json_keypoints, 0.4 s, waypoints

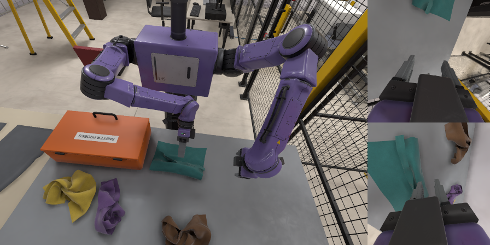R 392 76 985, 56 -1 -83, 83 -1 56, 31. L 440 313 1044, -37 0 -93, -93 1 37, 71. Base. Camera 754 105 1657, -62 -5 -78, -13 99 4
{"right": {"points": [324.4, 77.9, 1084.6, 370.5, 76.5, 970.9, 412.7, 76.0, 999.4]}, "left": {"points": [484.3, 312.3, 1155.7, 397.8, 313.0, 1060.9, 482.3, 312.1, 1027.3]}, "base": [0.0, 0.0, 0.000]}

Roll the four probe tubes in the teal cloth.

{"right": {"points": [324.6, 75.9, 1085.8, 369.3, 74.8, 971.6, 411.9, 74.2, 999.6]}, "left": {"points": [480.5, 308.9, 1155.2, 399.8, 309.9, 1057.8, 474.3, 309.3, 1028.9]}}
